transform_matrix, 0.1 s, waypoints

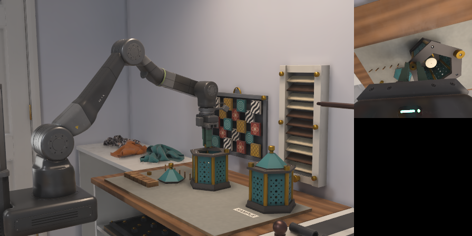R 700 -28 992, 0 0 -100, -12 -99 0, 19. Base. Camera -364 -1486 1325, 53 84 -12, 85 -53 -1
matrix: 0.992 -0.123 0.000 0.700 -0.123 -0.992 -0.002 -0.028 0.000 0.002 -1.000 0.992; gripper: 0.019
base: 0.000 0.000 0.000

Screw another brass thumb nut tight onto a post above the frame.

matrix: 0.682 -0.732 -0.002 0.700 -0.732 -0.682 -0.001 -0.027 -0.001 0.003 -1.000 0.992; gripper: 0.000
